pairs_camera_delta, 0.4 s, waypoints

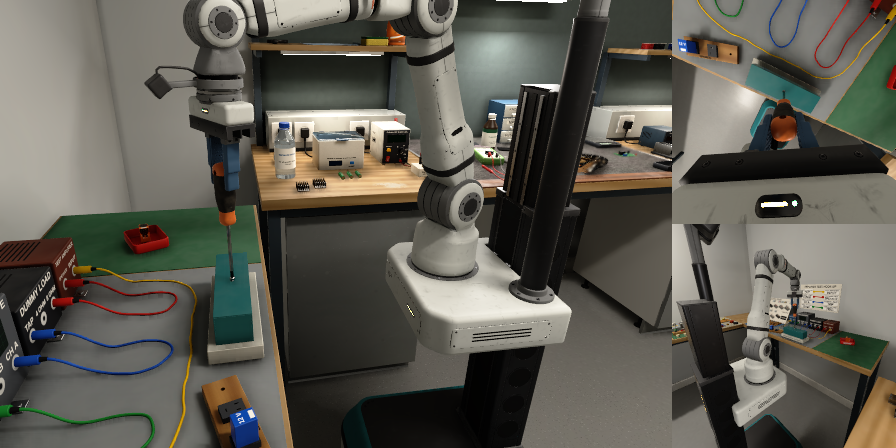R -173 -70 705, -3 92 39, -68 -31 67, 31. Base. Camera 481, 2 -92 -39

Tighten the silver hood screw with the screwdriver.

position x=-1 y=+4 z=+3 rotation rx=-1.6 ry=+52.9 rz=+21.7 grip=-10
